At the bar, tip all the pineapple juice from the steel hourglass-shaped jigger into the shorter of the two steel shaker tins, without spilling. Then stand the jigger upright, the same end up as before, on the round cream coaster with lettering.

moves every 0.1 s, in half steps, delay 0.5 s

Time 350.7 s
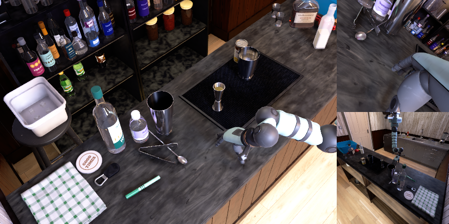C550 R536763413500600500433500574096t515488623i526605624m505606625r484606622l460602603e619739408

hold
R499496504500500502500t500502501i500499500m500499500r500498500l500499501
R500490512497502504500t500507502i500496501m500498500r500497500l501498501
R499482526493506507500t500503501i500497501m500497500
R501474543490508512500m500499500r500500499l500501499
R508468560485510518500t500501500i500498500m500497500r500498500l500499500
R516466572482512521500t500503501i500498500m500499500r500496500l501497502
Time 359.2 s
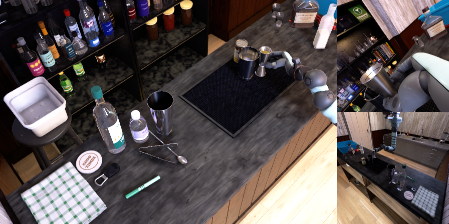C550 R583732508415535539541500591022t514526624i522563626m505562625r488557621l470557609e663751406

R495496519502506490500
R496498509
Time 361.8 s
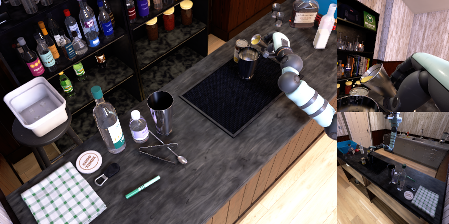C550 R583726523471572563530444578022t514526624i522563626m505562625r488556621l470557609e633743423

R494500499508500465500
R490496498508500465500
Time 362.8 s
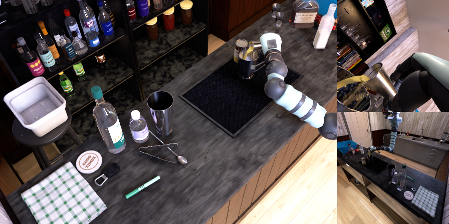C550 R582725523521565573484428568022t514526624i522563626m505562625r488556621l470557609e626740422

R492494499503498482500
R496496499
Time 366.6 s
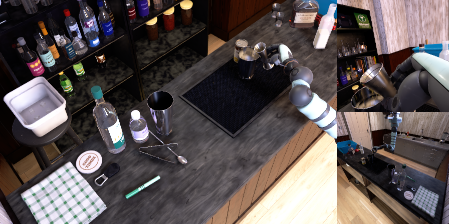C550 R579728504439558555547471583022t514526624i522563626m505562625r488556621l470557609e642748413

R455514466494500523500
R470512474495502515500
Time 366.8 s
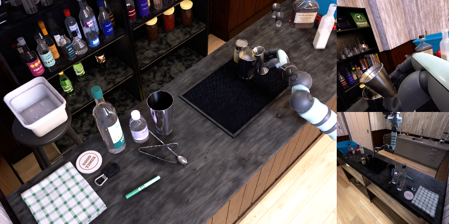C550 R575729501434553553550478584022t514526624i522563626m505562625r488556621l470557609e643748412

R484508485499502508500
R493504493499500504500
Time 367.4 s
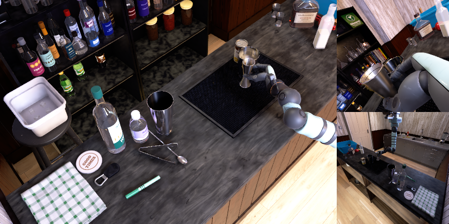C550 R561734489421534551555499584022t514526624i522563626m505562625r488556621l470557609e644749407

B500502500
B500506500
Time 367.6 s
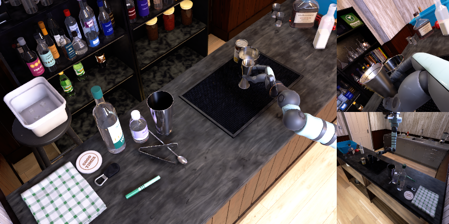C550 R561734488421534551554500584022t514526624i522563626m505562625r488556621l470557609e644749407

B501513500
B502521501
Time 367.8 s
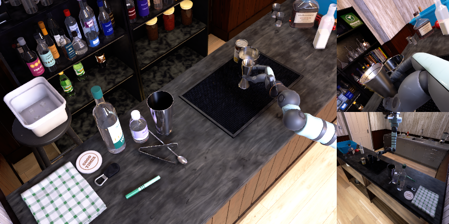C550 R561734488421534551554500584022t514526624i522563626m505562625r488556621l470557609e644749407

B502528501
B502535501
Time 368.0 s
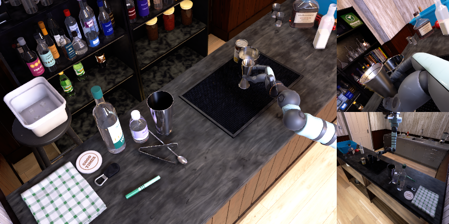C550 R561734488421534551554500584022t514526624i522563626m505562625r488556621l470557609e644749407

R500500500 B503541500
B503546501
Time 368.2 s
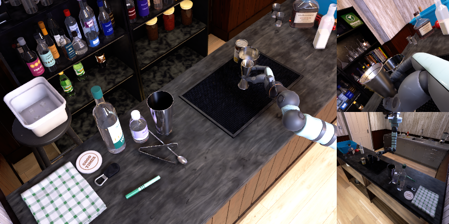C550 R560734487421534551554500584022t514526624i522563626m505562625r488556621l470557609e643749407

B503551501
B504556501
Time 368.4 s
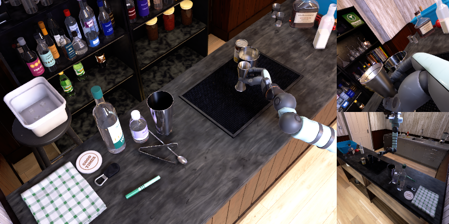C550 R554734483421534551554500584022t514526624i522563626m505562625r488556621l470557609e637749402

B504560501
B504563501
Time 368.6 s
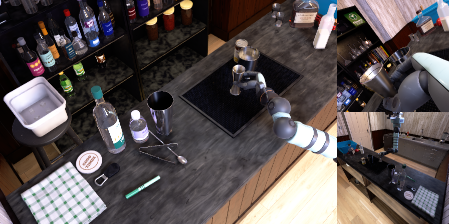C550 R549734479421534551554500584022t514526624i522563626m505562625r488556621l470557609e634749399

B504566501
B505568502
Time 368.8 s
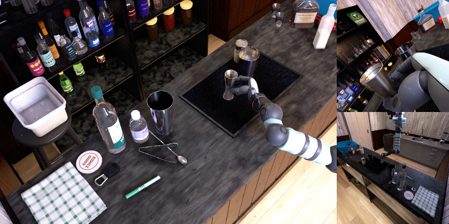C550 R540734472421534551554500584022t514526624i522563626m505562625r488556621l470557609e626749393

B505570502
B504570501
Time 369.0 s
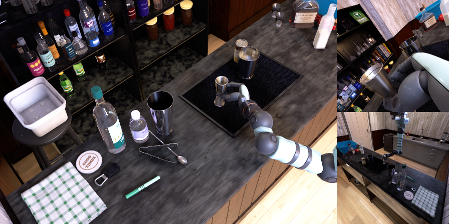C550 R530734464421534551554500584022t514526624i522563626m505562625r488556621l470557609e616749385

B504570501
B505569501
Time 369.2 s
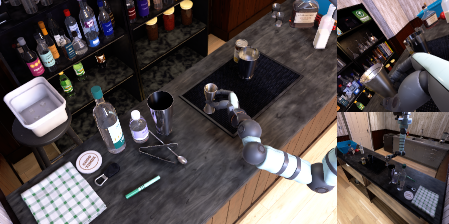C550 R516734452421534550554500584022t514526624i522563626m505562625r488556621l470557609e599749371

B505568502
B504565502
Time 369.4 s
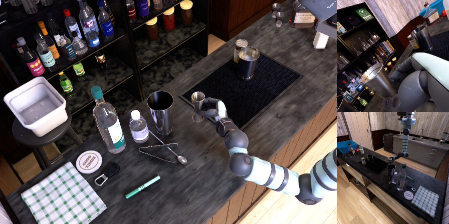C550 R506734444421534550553500585022t514526624i522563626m505562625r488556621l470557609e593749367

B504562501
B504559501
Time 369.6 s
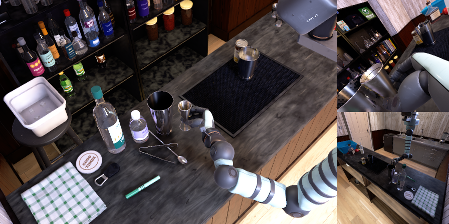C550 R494734434420534550553500585022t514526624i522563626m505562625r488556621l470557609e581749357

B504555501
B503549501
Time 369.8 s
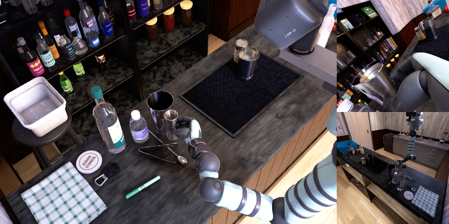C550 R478734422420534550553500585022t514526624i522563626m505562625r488556621l470557609e563749342

B503544501
B502539501
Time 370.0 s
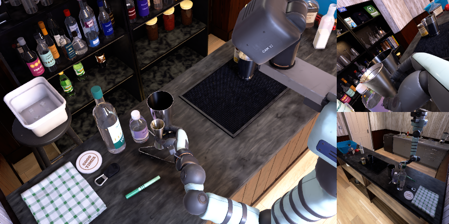C550 R467734413420534550553500585022t514526624i522563626m505562625r488556621l470557609e552749333

B502532500
B502525500
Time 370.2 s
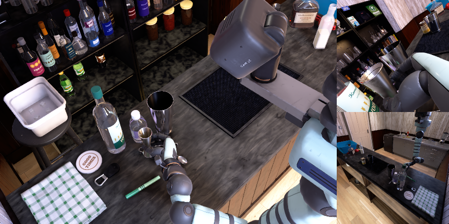C550 R460734406420534550553500585022t514526624i522563626m505562625r488556621l470557609e547749329

B501519500
B501512501
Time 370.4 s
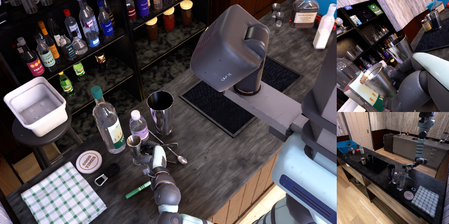C550 R450734398420534550553500585022t514526624i522563626m505562625r488556621l470557609e534749318

B500505501
hold
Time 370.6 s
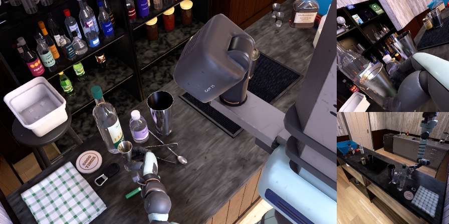C550 R444734393420534549553500585022t514526624i522563626m505562625r488556621l470557609e528749314

hold
hold
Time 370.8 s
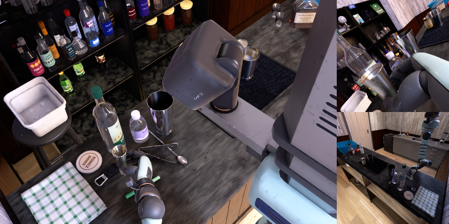C550 R441734391420534549553500585022t514526624i522563626m505562625r488556621l470557609e526749312

hold
hold
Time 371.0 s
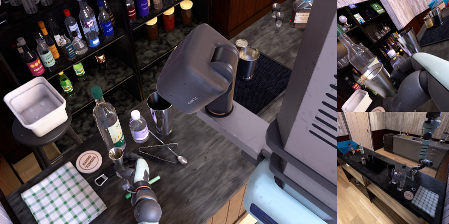C550 R439734389420534549552500585022t514526624i522563626m505562625r488556621l470557609e524749310

hold
R491502503
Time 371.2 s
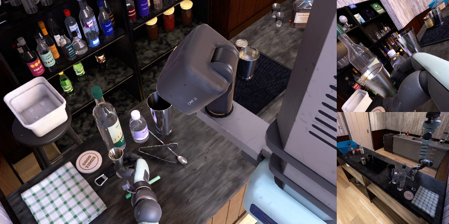C550 R439734389420534549552500585022t514526624i522563626m505562625r488556621l470557609e524749310

R481504505500502500500
R467506516500506500500
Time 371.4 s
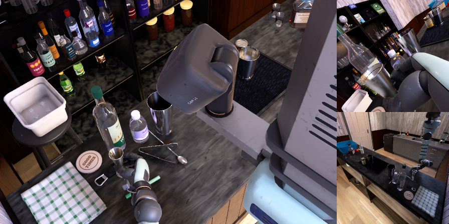C550 R439734389420534549552500585022t514526624i522563626m505562625r488556621l470557609e524749310

R457508525500508500500
R448510527500506500500
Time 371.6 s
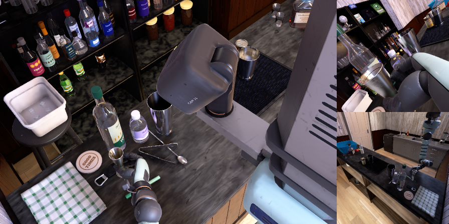C550 R439734389420534549552500585022t514526624i522563626m505562625r488556621l470557609e524749310

R445512523500506500500
R437514521500506500500
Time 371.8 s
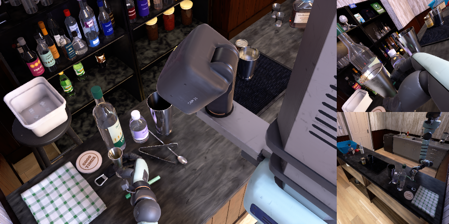C550 R437734390420534550553500585022t514526624i522563626m505562625r488556621l470557609e522748310

R429516524500504500500
R430516526498504500500
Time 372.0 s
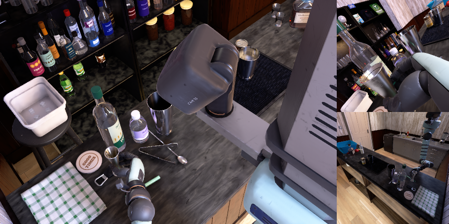C550 R433735393422534552556500583022t514526624i522563626m505562625r488556621l470557609e517747311

R436516527498504500500
R444516529500504500500
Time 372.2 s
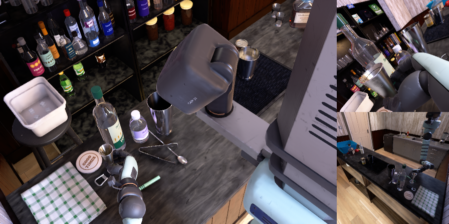C550 R427737395423534554557500582022t514526624i522563626m505562625r488556621l470557609e511744313

R448514529500504500500
R455512527
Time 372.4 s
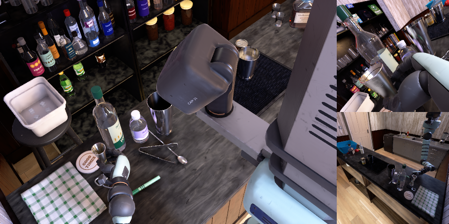C550 R421738397424534555559500581022t514526624i522563626m505562625r488556621l470557609e508743314

R459512525500502500500
R472510519
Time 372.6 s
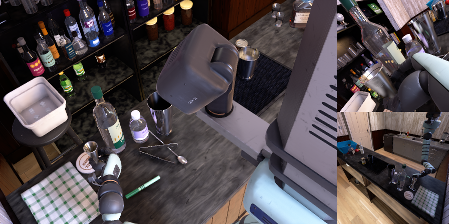C550 R411740401425534557560500580022t514526624i522563626m505562625r488556621l470557609e497737317

R479504513
hold
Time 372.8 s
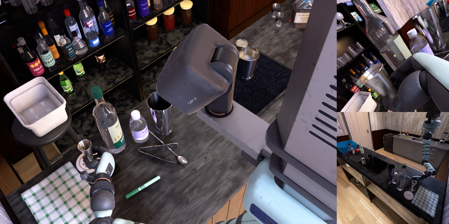C550 R407742404426534558561500579022t514526624i522563626m505562625r488556621l470557609e494735318

R498500502
hold
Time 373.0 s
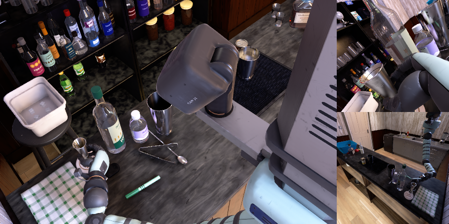C550 R402743407426534558562500578022t514526624i522563626m505562625r488556621l470557609e489730320

hold
hold
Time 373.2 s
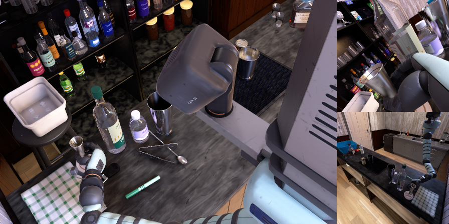C550 R399744409427534559563500578022t514526624i522563626m505562625r488556621l470557609e484726322

hold
hold
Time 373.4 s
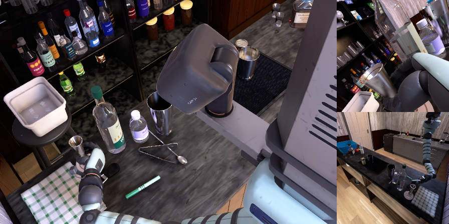C550 R398744409427534559562500578022t514526624i522563626m505562625r488556621l470557609e484726322

R500508502
R499516504
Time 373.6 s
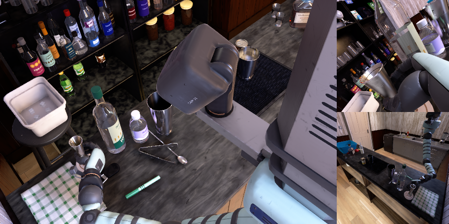C550 R398744410426534559562500578022t514526624i522563626m505562625r488556621l470557609e484726322

R501522506
R501524504
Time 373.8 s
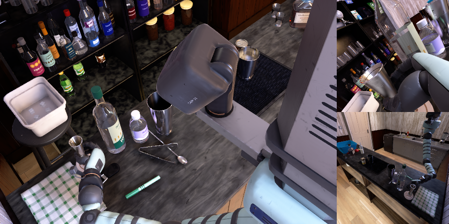C550 R398744409426534559562500578022t514526624i522563626m505562625r488556621l470557609e484726322

R501522504
R500516502
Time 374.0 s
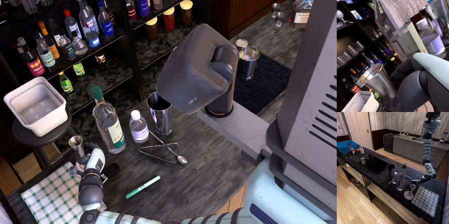C550 R398744409426534559562500578022t514526624i522563626m505562625r488556621l470557609e484726322

R500512502
R500508500
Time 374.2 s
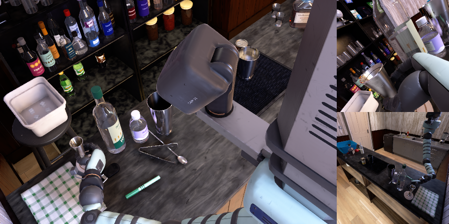C550 R398747410426534559562500578022t514526624i522563626m505562625r488556621l470557609e484725322

R500504500
hold
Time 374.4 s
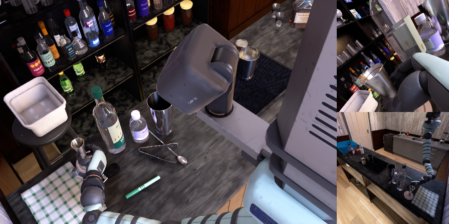C550 R399750411426534559562500578022t514526624i522563626m505562625r488556621l470557609e483725323

R500502500
hold
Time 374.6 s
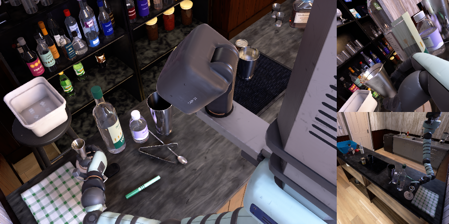C550 R398752411426534559562500578022t514526624i522563626m505562625r488556621l470557609e483725323

hold
hold
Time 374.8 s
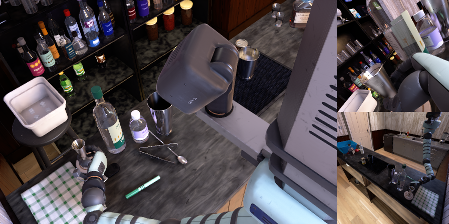C550 R398752411426534559562500578022t515526624i522563626m505562625r488556621l470557609e483725323

hold
Rt501514497i499490498m500496499r500499500l500499500
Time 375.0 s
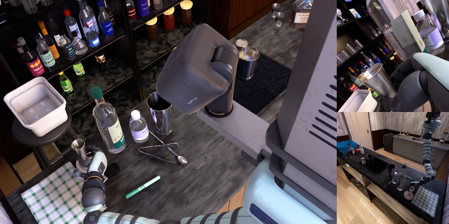C550 R398752411426534559562500578022t515526624i522563626m505562625r488556621l470557609e483725323

Rt500505499i500497499m500499499
Rt500499500i500500499m500501500r500501500l500501500
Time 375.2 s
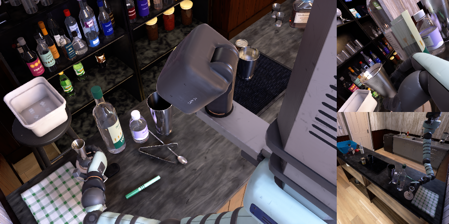C550 R398752411426534559562500578022t515526624i522563626m505562625r488556621l470557609e483725323

Ri500501500
Rm500501500r500502500l500502500
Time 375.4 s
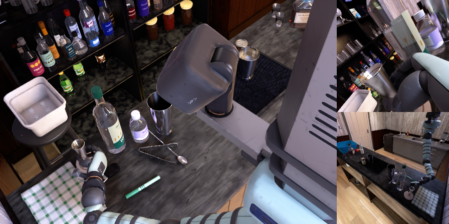C550 R398752411426534559562500578022t515526624i522563626m505562625r488556621l470557609e483725323

Rt500499500i500501500m500501500r500502500l500502500
Rt500497500i500503500m500503500r500503500l499504500
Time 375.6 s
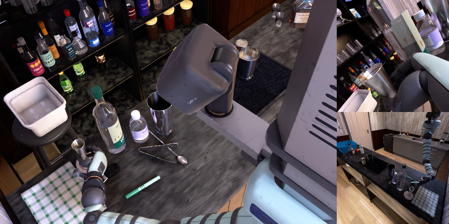C550 R398752411426534559562500578022t515526624i522564626m505562625r488556621l470556609e483725323

Rt500494500i501508499m500508500r499509500l499507500
Rt500494500i501508499m500510500r499509500l498512500
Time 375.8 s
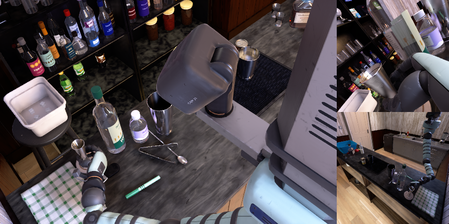C550 R398752411426534559562500578025t515524624i522565626m505563625r488557621l470557609e483725323

Rt500497500r499510500
Rt500501500r499509500l498509500
